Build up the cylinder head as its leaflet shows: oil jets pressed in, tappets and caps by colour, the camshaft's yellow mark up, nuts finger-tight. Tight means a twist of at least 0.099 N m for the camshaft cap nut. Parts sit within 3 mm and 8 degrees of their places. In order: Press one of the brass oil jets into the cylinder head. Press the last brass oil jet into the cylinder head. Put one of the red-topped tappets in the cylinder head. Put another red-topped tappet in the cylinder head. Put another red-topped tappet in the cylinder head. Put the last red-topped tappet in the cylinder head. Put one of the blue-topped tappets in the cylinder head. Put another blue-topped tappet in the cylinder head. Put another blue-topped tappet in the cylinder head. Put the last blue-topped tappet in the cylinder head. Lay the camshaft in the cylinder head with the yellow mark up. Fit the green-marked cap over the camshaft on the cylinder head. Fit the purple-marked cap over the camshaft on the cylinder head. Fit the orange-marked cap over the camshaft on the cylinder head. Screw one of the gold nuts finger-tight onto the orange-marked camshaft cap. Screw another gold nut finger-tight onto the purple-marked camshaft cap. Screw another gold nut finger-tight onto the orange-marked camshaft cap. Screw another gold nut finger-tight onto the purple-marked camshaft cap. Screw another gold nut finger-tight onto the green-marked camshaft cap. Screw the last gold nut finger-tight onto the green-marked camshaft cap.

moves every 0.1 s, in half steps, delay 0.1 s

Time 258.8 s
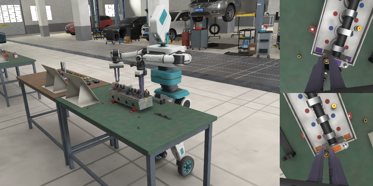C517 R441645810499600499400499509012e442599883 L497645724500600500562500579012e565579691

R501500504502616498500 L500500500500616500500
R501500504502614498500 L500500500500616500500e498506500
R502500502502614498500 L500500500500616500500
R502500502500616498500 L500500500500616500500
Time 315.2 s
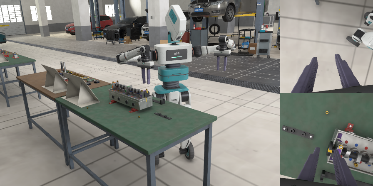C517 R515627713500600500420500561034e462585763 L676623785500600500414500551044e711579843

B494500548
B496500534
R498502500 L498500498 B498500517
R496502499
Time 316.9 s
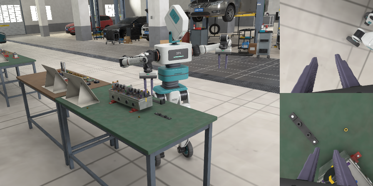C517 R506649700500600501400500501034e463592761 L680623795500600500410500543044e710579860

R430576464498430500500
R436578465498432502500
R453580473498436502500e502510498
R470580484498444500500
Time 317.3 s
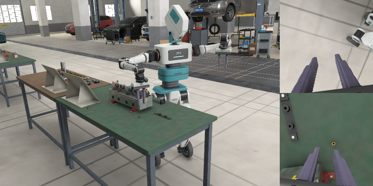C517 R492665693500600500413500451034e463595761 L680623795500600500410500543044e709579860

R485562492498466500500
R496542497
R502520498500498502500
hold
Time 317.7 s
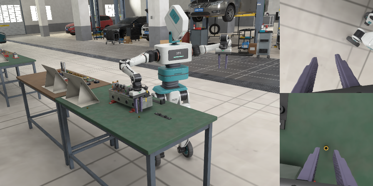C517 R489678691500600500425500434034e464598760 L680623795500600500410500543044e709579860

hold
hold
R500508500498504500500
R500520500498508500497
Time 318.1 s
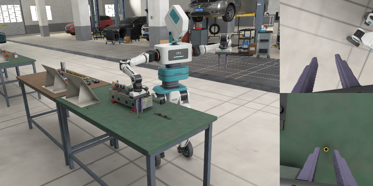C517 R489678691500600500425500434034e464598761 L680623795500600500410500543044e709579860

R500530502500512500500
R502536500500514500500
R500532500
R500522500
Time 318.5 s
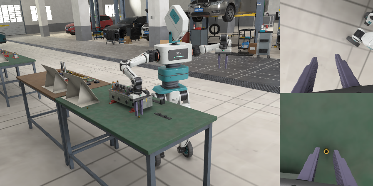C517 R489685691500600500419500441031e465600760 L680623795500600500410500543044e709579860

R500512500500500500493
hold
R500500500
R500500500498500500476
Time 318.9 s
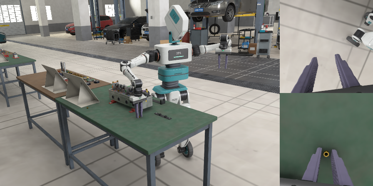C517 R489687691500600500419500441024e465601760 L680623795500600500410500543044e709579860

R500500500
hold
hold
hold
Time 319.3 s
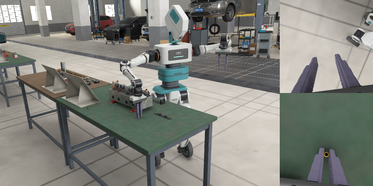C517 R489687691500600499419499441012e465601760 L680623795500600500410500543044e709579860

hold
R500480502
R499456504502494500500
R498428514502468500500
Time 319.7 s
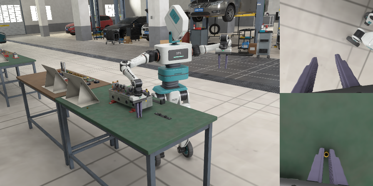C517 R489684691500600499420499441012e464599761 L680623795500600500410500543044e709579860

R494412527502442500500
R490408543500430500500
R488416559502428498500
R486422569502428500500
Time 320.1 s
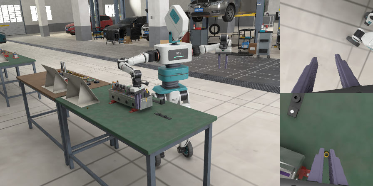C517 R488665699500600499452499412012e456593769 L680623795500600500410500543044e709579860

R486426573502428500500
R485432579504428501500
R484438583504428501500
R482444586502428500500
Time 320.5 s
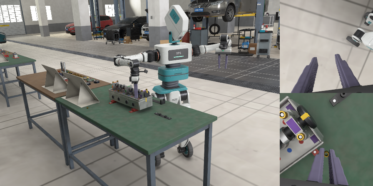C517 R484648717499600499511499401012e448589783 L680623795500600500410500543044e709579860

R481450590502428500500
R480456594504426499500e475496577
R480462596504426499500e478504580
R482470600502428500500
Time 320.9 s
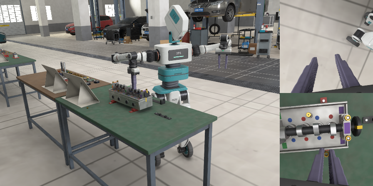C517 R481639735499600499557500418012e443588801 L680623795500600500410500543044e709579860

R481478602502428500500
R479486602502428498500e499484609
R480492600502430498500e509464622
R480506594502442500500e519466620
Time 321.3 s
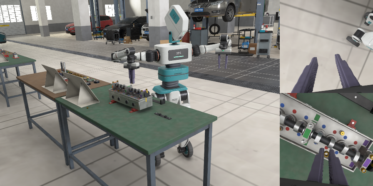C517 R476635760499600499594500465012e443585825 L680623795500600500410500543044e709579860

R485518579502458500500
R491526547502478498500
R495528518
R498518502
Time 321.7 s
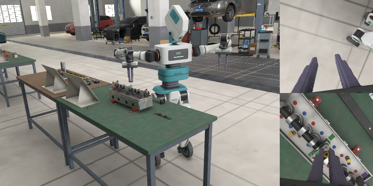C517 R474640771500600500599500484012e447584840 L680623795500600500410500543044e709579860

R500506500
hold
hold
hold
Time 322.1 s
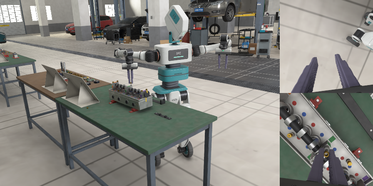C517 R474640771500600500599500484012e447584840 L680623795500600500410500543044e709579860

R500504500500498500500
R502510500
R502512500
R500510500
R500510500
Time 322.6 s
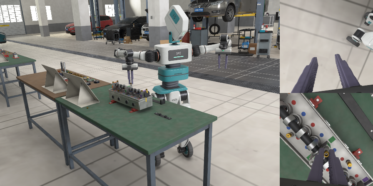C517 R474642771500600500599500485012e447584840 L680623795500600500410500543044e709579860

R500510500
R500508500
R500510500
R500500500
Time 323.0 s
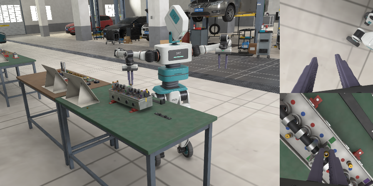C517 R474644771500600500599500484012e447584841 L680623795500600500410500543044e709579860

hold
hold
hold
hold
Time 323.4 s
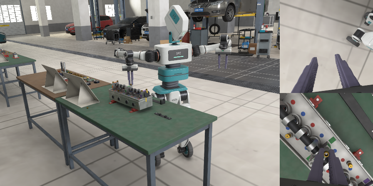C517 R474644771500600500599500485012e447584841 L680623795500600500410500543044e709579860

hold
R500500500500548498500
R500500500500596498500
R500500500502614500500e500486502
R500500500502616500500
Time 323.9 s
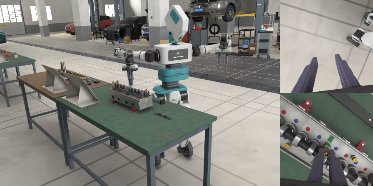C517 R474644771500600500582500442012e447582841 L680623795500600500410500543044e709579860

R500500502500616500500
R500500502500614500500
R498500502500614500500e505484505
R498500502502616500500
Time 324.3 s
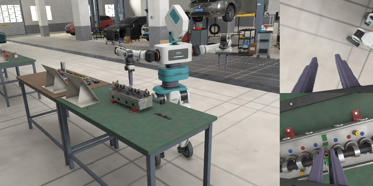C517 R474644771500600499497499400012e448577842 L680623795500600500410500543044e709579860

R499500504502616498500
R499500504500616500500e507478505
R499500504502614500500
R499500504502614500500
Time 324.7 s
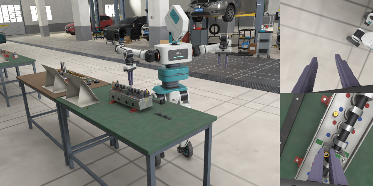C517 R474644771500600499422500438012e450572843 L680623795500600500410500543044e709579860

R499500504502616500500
R501500506502616498500e508476501
R501500506502616498500
R501500506502614498500
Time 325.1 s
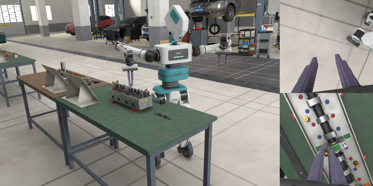C517 R474644771500600499400500510012e452566843 L680623795500600500410500543044e709579860

R503500505502614498500e508476497
R503500505502616498500e498502498
R503500505502616498500
R503500505502614498500e501494496
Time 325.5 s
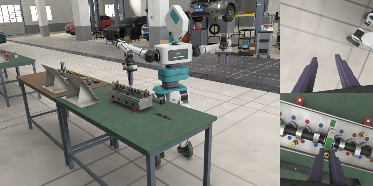C517 R474644771499600499444500583012e453563842 L680623795500600500410500543044e709579860

R504500503500614498500e498506500
R504500503500616498500e500498498
R504500503500616498500
R504500503500606498500
